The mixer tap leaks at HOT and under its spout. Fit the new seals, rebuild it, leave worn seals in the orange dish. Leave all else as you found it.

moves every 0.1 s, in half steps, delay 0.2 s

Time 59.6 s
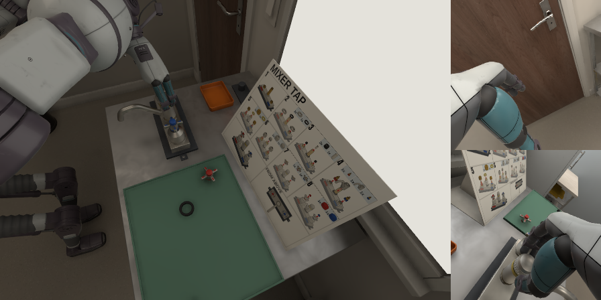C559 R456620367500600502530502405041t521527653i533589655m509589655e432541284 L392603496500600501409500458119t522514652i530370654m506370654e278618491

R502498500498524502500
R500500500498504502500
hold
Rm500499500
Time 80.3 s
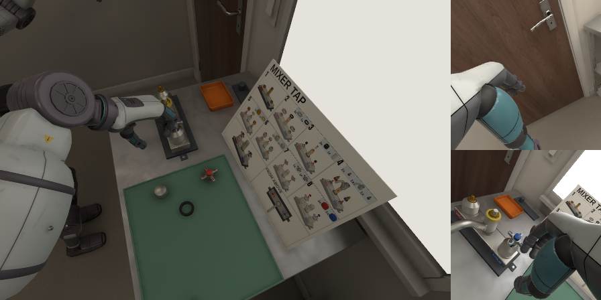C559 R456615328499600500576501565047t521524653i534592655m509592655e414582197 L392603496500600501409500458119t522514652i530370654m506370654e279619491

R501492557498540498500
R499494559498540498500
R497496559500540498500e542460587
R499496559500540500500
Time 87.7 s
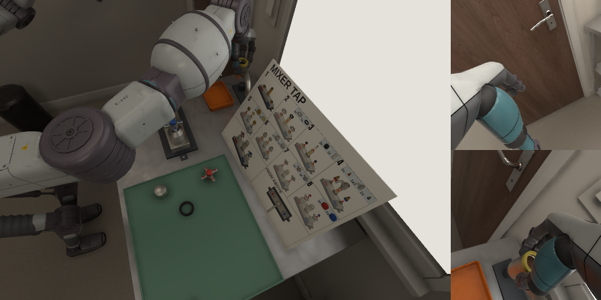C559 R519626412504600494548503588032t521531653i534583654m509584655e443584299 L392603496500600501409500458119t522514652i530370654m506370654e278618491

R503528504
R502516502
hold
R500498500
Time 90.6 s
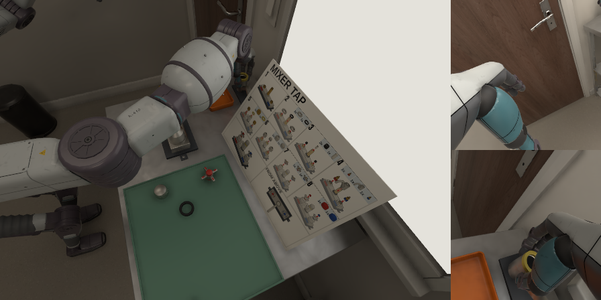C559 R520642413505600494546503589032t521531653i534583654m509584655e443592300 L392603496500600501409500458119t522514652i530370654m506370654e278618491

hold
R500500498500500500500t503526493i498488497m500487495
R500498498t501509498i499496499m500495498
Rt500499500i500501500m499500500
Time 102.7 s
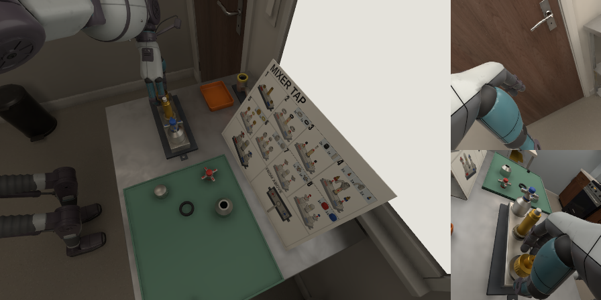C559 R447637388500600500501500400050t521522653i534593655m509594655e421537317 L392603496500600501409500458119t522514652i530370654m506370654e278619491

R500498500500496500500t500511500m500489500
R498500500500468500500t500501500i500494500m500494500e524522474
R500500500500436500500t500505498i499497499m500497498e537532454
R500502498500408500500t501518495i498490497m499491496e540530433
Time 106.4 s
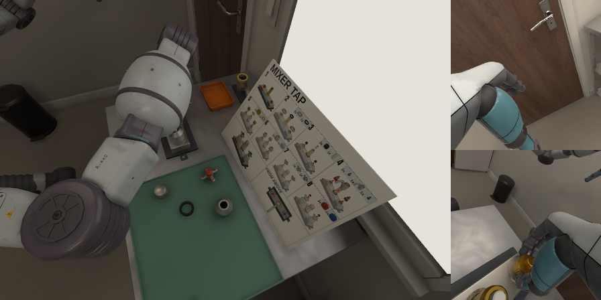C559 R447637388500600500423501564034t521530653i534584655m508585655e445591267 L392603496500600501409500458119t522514652i530370654m506370654e278619491

R500496498502590500500t500496500i500504500m500504500e486460423
R498500498504588501500i499503499
R498500500504582501500m500502500e483450446
R500496502502576500500t501500500i500501500 Le496492499
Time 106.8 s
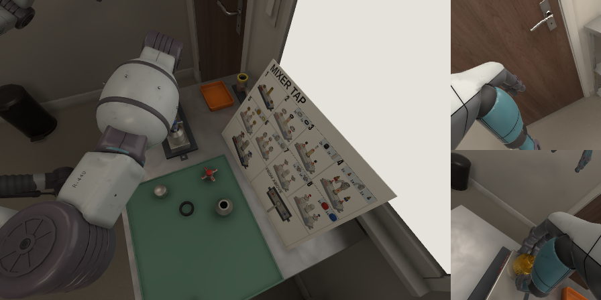C559 R447637387500600499463502593040t521528653i534587655m509588655e443586256 L392603496500600501409500458119t522514652i530370654m506370654e278618491

R498496500502574500500
R496496501502572500500
R496504499502572500500e497490496
R500502502502574498500e506516511
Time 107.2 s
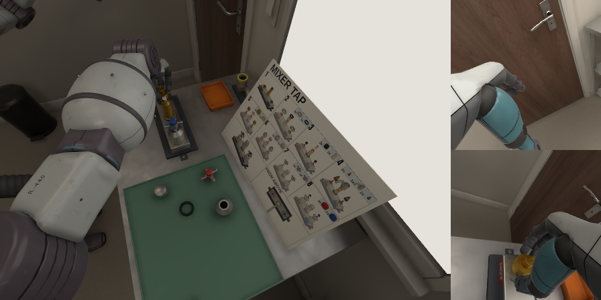C559 R447636388499600499516501599042t521527653i534589654m509589655e440574249 L392603496500600501409500458119t522514652i530370654m506370654e278618491

R500502502500576498500
R500500502500584498500
R498496502500592498500
R498500502500598498500e507468586
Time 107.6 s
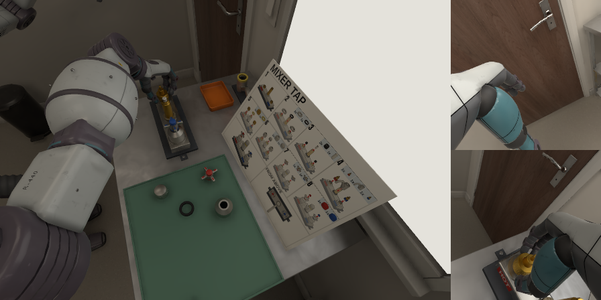C559 R447637387499600500569501572042t521527653i534589654m509589655e440573253 L392603496500600501409500459119t522514652i530370654m506370654e279619491

R501500504498604498500
R501500504498610498500e503470621
R498502502496612501500e499482626
R498500502496612501500e486458628
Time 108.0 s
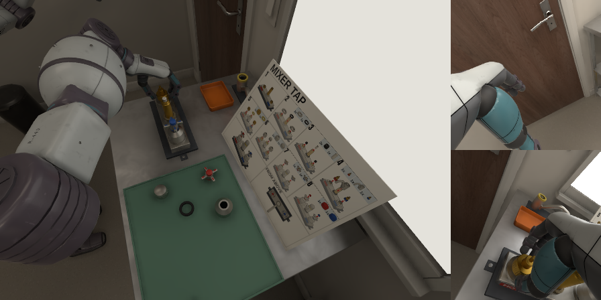C559 R447636388499600501598501519042t521527653i534589654m509589655e442569265 L392603496500600501409500458119t522514652i530370654m506370654e278618491

R498500502496612501500e467418625
R498498502496612499500e457412624
R498494502496612499500e453424615
R500498500496596501500e461448587
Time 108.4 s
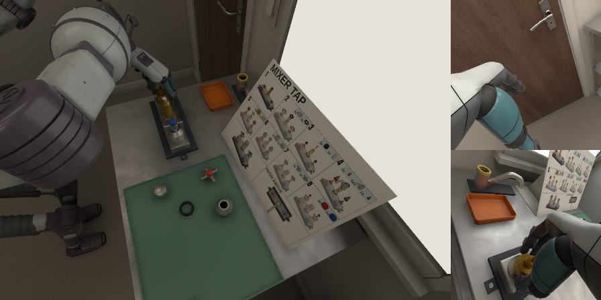C559 R447637388499600502583502444042t521527653i534589654m509589655e439561288 L392603496499600501409500458119t522514652i530370654m506370654e279619491

R502496502496568501500
R502500500496546501500e489498536
R500500500498538500500
R500500500500536500500
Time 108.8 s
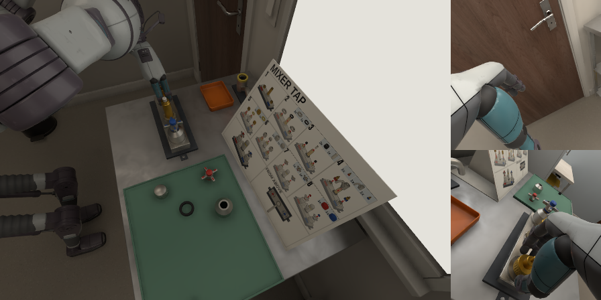C559 R447637388500600501534501406042t521527653i534589654m509589655e432550306 L392603496500600501409500458119t522514652i530370654m506370654e278619491

R496502501498534502500e482478527
R498502500498528502500e456434539
R500496502500518500500
Re482474513
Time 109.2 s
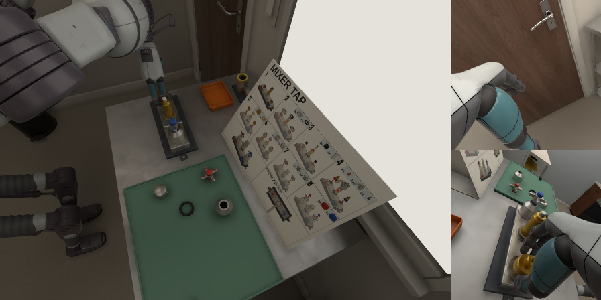C559 R447637388500600500513500401042t521527653i534589654m509589655e431550309 L392603496500600501409500458119t522514652i530370654m506370654e278619491

hold
hold
hold
hold
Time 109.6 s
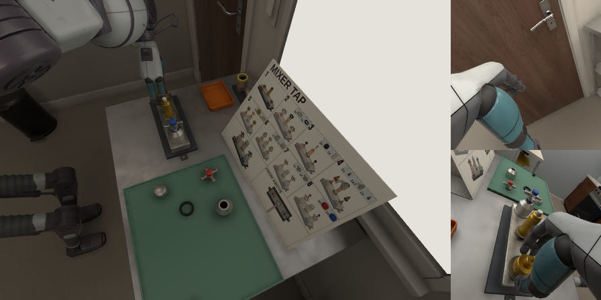C559 R447637388500600500508500400042t521527653i534589654m509589655e426542313 L392603496500600501409500458119t522514652i530370654m506370654e278619491

hold
R498498502
hold
hold
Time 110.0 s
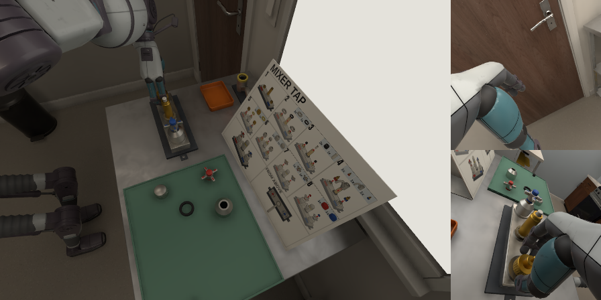C559 R447636388500600500508500400042t521527653i534589654m509589655e426542313 L392603496500600501409500458119t522514652i530370654m506370654e278619491

hold
R500500500500498500500t500502500i500498500m500496499
R500500500500494500500t500505500i500494500m500494499
R500500500500482500500t500509500i500495500
R500500500500464500500t500503500i500495500m500496500
R500500498500430500500i499498500m500499500e511496464
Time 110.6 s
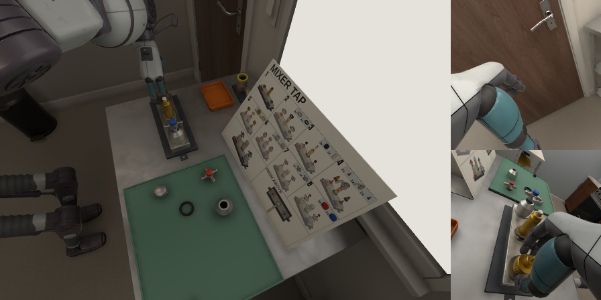C559 R447636388500600500510500400037t522529653i534587654m509586654e425542313 L392603496500600501409500458119t522514652i530370654m506370654e278619491

R500500498500402498500t500508498i499494498m500495498e521502438
R500502498500386498500t501517496i499491498m500492497
R500500498500382500500t501519495i499490498m500491497e533518398
R498500500502380500500t501520495i499490498m500490497e544548380
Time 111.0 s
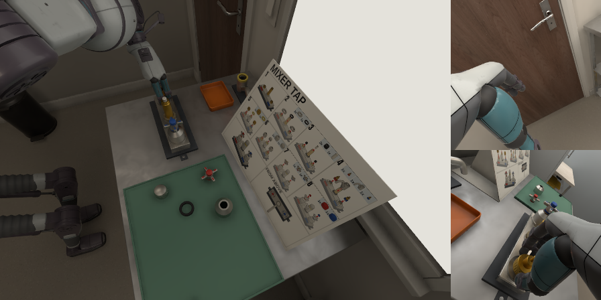C559 R447636388499600500551500414033t522531653i533584655m509584654e427541306 L392603496500600501409500459119t522514652i530370654m506370654e278619491

R500500500502380500500t501520495i499489497
R500500498504380499500
R500500498502382500500t502520495e513532366
R500498498502390500500
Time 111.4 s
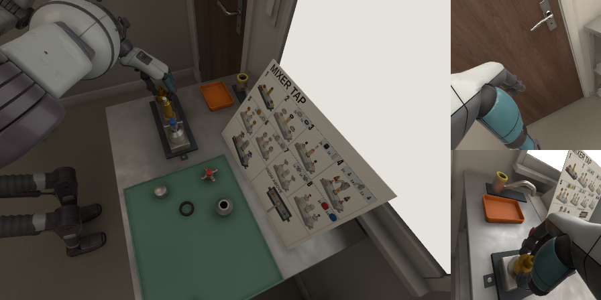C559 R447636388499600499598500480031t521532653i534583655m509583654e434547285 L392603496500600501409500459119t522514652i530370654m506370654e278619491

R500498498502396502500e505542390
R500500500504406501500e502540409
R500498500504418501500
R500498500504426501500
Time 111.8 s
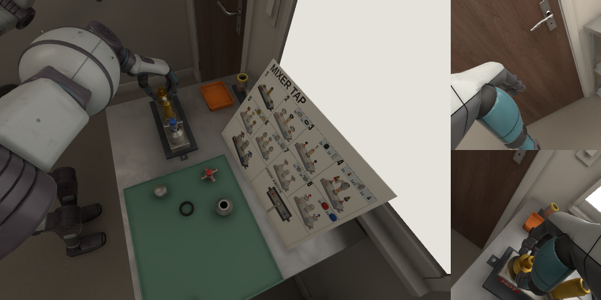C559 R447636388500600498578501562031t521532653i534583654m509583654e436555258 L392603496500600501409500459119t522514652i530370654m506370654e278619491

R500500500502428502500e504536461
R500498500502430502500
R500498502502432502500e514560484
R500498502500432502500e521592495
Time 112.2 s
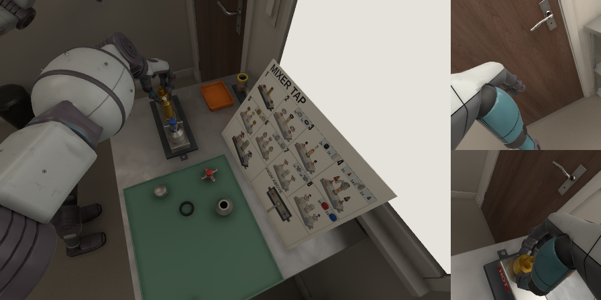C559 R447636388501600499542501591031t521532653i534583654m509583654e437561251 L392603496500600501409500459119t522514652i530370654m506370654e278619491

R500500500500430502500e525608506 Le500500500
R500500500500426502500
R500498500500422502500
R498500500498414500500
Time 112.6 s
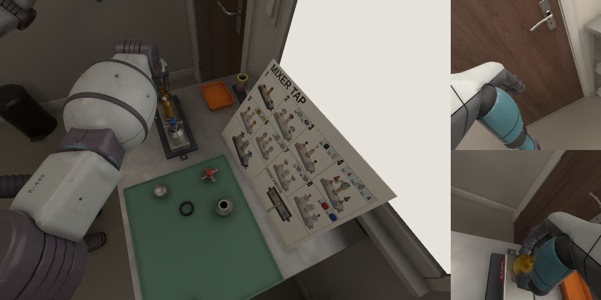C559 R447637388501600500495500600031t521532653i534583654m509583654e441577249 L392604495499600501409500459119t522514652i530370654m506370654e279620491

R498500502498406500500e517540580
R498500502498420500500
R498500502498454500500
hold
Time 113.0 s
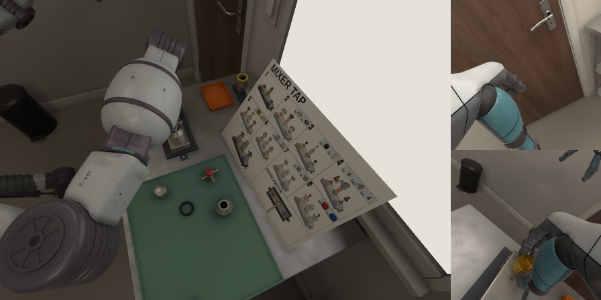C559 R447636388501600501433500575031t521532653i534583654m509583654e444590263 L392603496500600501409500458119t522514652i530370654m506370654e278618491

hold
R498500500
Rt502517496i498492498m500492497
R498500500498502500500t501506499i499497499m500497499
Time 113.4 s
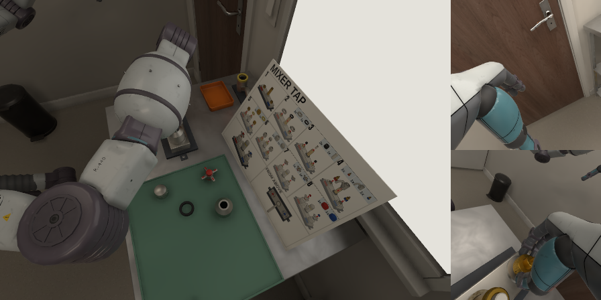C559 R447636388500600501425500566031t522532653i534583654m509583654e445590266 L392603496500600501409500459119t522514652i530370654m506370654e278618491

R498500500498504500500t500499500i500501500m500501500
R498500500498508500500
R500500500500516500500i500501500m500501500
R500500500500544500500t500501500i500501500m500501500e493482457
R500500498500574500500t500499500i500503500m500503500
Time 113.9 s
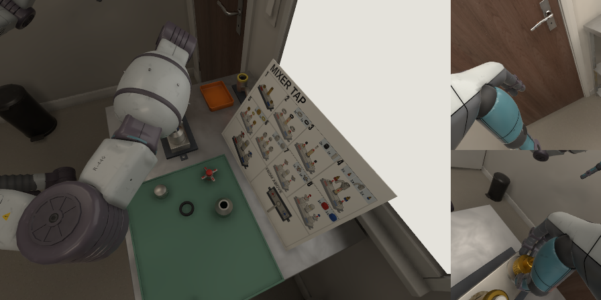C559 R447636388500600500426500568034t522529653i534584654m509584654e445590265 L392603496500600501409500458119t522514652i530370654m506370654e278618491

R498498498502586500500t501497500i500503500m500503500e485456429
R498498498504584499500i500503500
R500498500504578499500t500499500m500502500
R500498500502576500500e483440468
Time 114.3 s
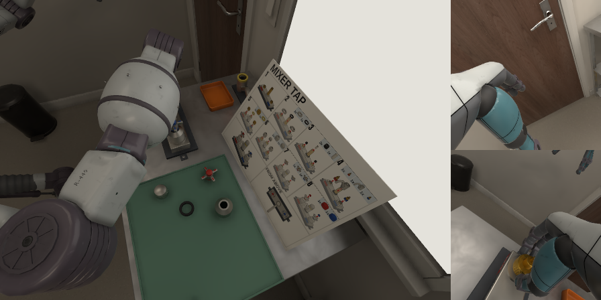C559 R447637388500600498461502592038t521528653i534586654m509587654e443585255 L392603496500600501409500459119t522514652i530370654m506370654e278618491

R500500500502574500500 Le500500500
R498498500502572500500e489452494
R498496500502574500500i499500500e500498502
R498502498500578500500e515546516
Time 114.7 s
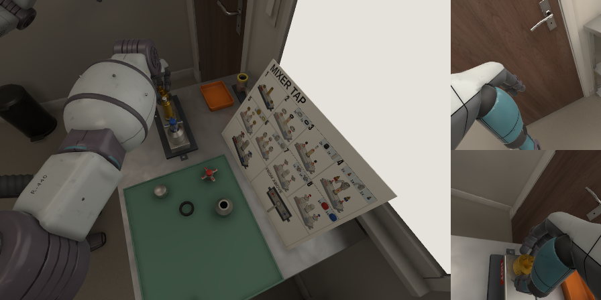C559 R447637388499600499514501599041t522527653i534588654m509589654e440573249 L392603496500600501409500459119t522514652i530370654m506370654e279619491

R502502502500582498500
R502500502500588498500
R500498502499596496500
R498498502500604498500
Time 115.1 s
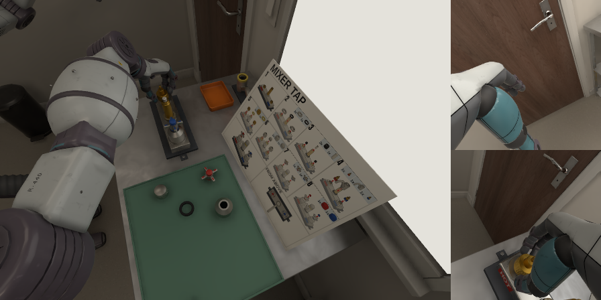C559 R447637388498600500563502578041t522527653i533588654m509589654e441576252 L392603496500600501409500458119t522514652i530370654m506370654e278619491

R501500504498608498500e506472614
R502500502498612498500
R500498502496612499500e487440625
R498500502496612499500e469406628
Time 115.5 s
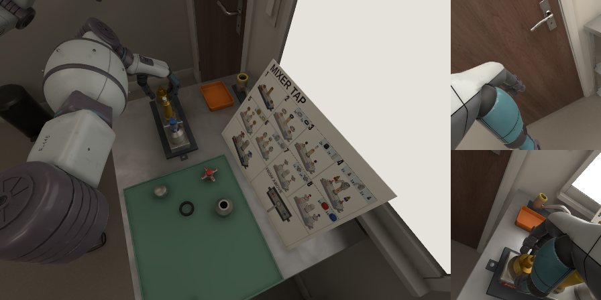C559 R447637388498600502598502519041t522527653i533588654m509589654e443573268 L392603496500600501409500458119t522514652i530370654m506370654e278619491

R500494502496612499500e456390622
R500496500496612499500e452408617
R502496500496612501500e450424607
R502498500496592501500e464458581
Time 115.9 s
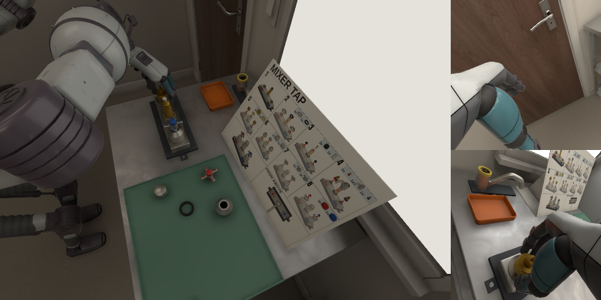C559 R447637388499600502583502445041t522527653i533588654m509589654e438559291 L392603496499600501409500458119t522514652i530370654m506370654e279619491

R502496502496564501500
R502498500496544501500
R502500500498538500500e496504523
R498502500498538500500e465452538
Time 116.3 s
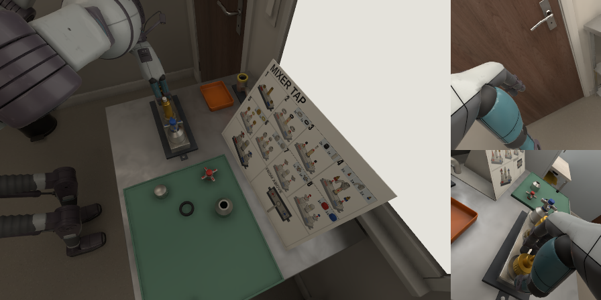C559 R447636388500600501534501406041t522527653i533588654m509589654e431549306 L392603496500600501409500458119t522514652i530370654m506370654e279619491

R498500500500536500500e437412552
R500494502500524500500e446428541
R502496500500510500500
hold
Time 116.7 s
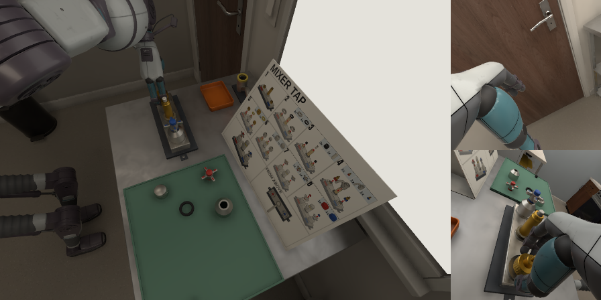C559 R447637388500600500508500400041t522527653i533588654m509589654e425542314 L393603496500600501409500458119t522514652i530370654m506370654e278618491

hold
R500500500
hold
hold
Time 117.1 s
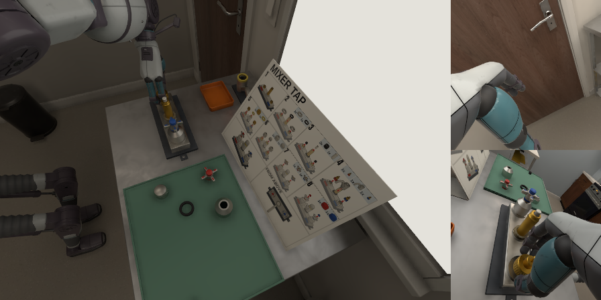C559 R447636388500600500504500400041t522527653i533588654m509589654e422538316 L392603496500600501409500459119t522514652i530370654m506370654e279619491

R498500500
hold
hold
hold
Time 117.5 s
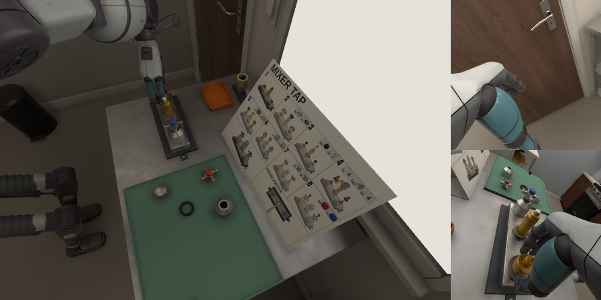C559 R447636388500600500504500400041t522527653i533588654m509589654e422538316 L392603496500600501409500458119t522514652i530370654m506370654e278619491

Rt500502500i500499500m500499500
R500500500500494500500t500505500i500496500m500495500
R500500500500478500500t500505500i500496500e513510482
R500500500500458500500t500505500i500496500m500495500e518512473
R502500500500426500500t500501500i500499500m500499500e529520451
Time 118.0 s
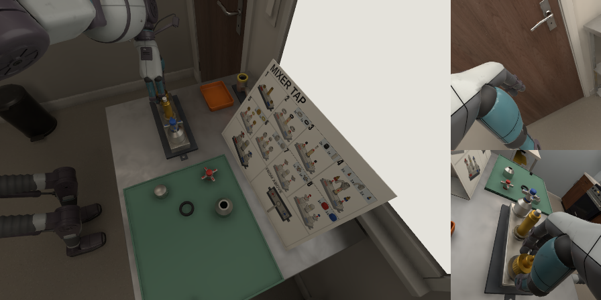C559 R447636388500600500507500400036t522530653i533586655m509586654e422538316 L392603496500600501409500458119t522514652i530370654m506370654e278619491

R500500500500400498500t500508498i500496499m500497499e535524428
R500500500502386498500t501516496i499492498m500493497e536522409
R500500500502382500500t501521494i499489497m500490496
R500500500502382500500t502519495e533528388
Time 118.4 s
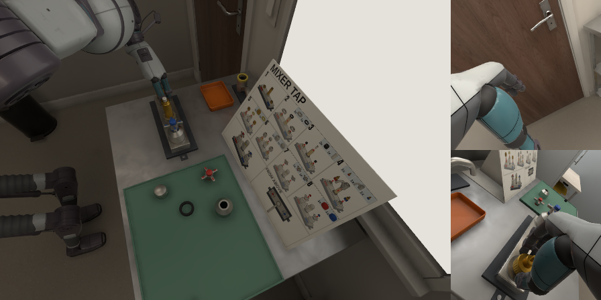C559 R447636388500600500559500419033t522532653i534586655m509584655e428542307 L392603496500600501409500459119t522514652i530370654m506370654e278619491

R500498500502382500500t502520495i499489498m500490497e540556370
R502498500502382500500m500489497e537566361
R500498500502382500500t503520495
R500498500504390499500e510546373
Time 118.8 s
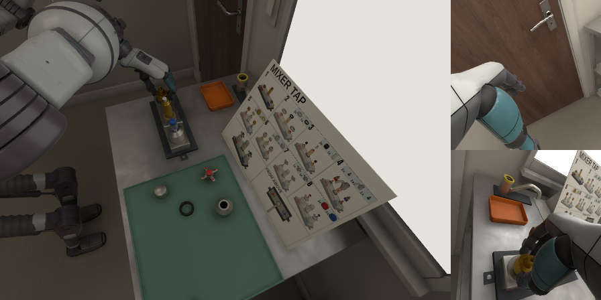C559 R447636388499600499599501489031t521533653i534584654m509584654e435548285 L392603496500600501409500459119t522514652i530370654m506370654e278619491

R500500500504396499500
R500498500502406502500e499534413
R500498502502416502500
R500498502502422502500
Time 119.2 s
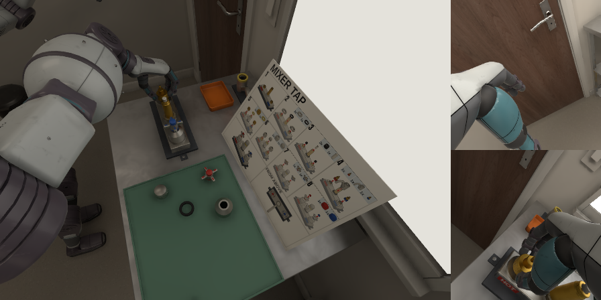C559 R447636388501600499579500561031t521532653i534584655m509584655e438558261 L392603496500600501409500459119t522514652i530370654m506370654e278619491

R500498502502426502500e502534463
R500498502502430502500
R498498502502432502500
R498498502500432502500e518580499
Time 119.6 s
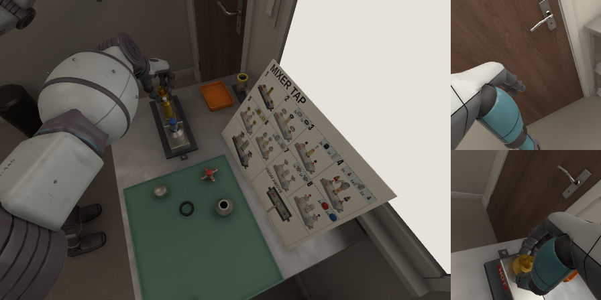C559 R447636388501600499536501593031t521532653i534583655m509583655e438564250 L392603496500600501409500458119t522514652i530370654m506370654e278619491

R498498502500428502500e522604513
R498500500498424502500
R498500502498420502500
R496500503498412500500
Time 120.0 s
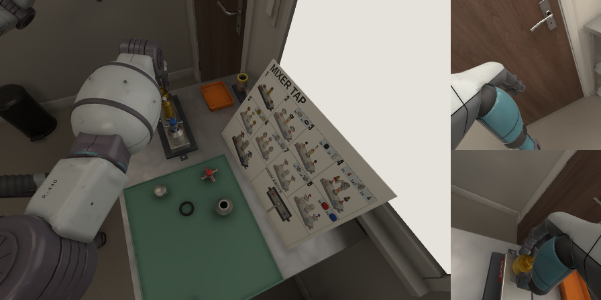C559 R447636388501600500481500598031t522532653i534584655m509583655e442583251 L392603496500600501409500458119t522514652i530370654m506370654e278618491

R498500502498406500500t503522494
R498500500498426502500e511524569
R496500501496462503500
hold
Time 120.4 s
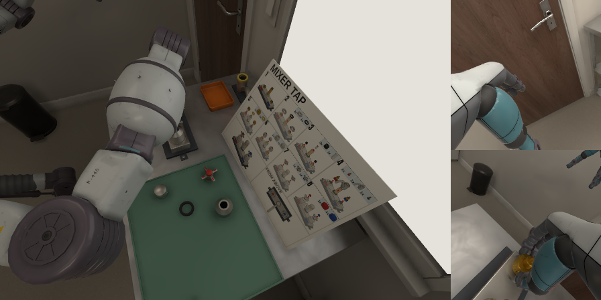C559 R447636388501600502430499571031t523532653i534583655m509582655e444592263 L392603496500600501409500458119t522514652i530370654m506370654e278618491

hold
hold
R500500500500500500500
hold
hold
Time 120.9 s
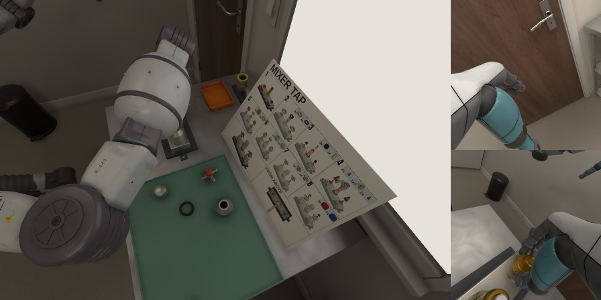C559 R447636388500600501426500568031t523532653i534584655m509583655e445591265 L392603496500600501409500458119t522514652i530370654m506370654e278618491

hold
R496500501498502500500t501517496i498492498m499493497
R496500501498504500500t500507499i499497499m500497499
R496500501498516500500t501500500i500501500m500501500
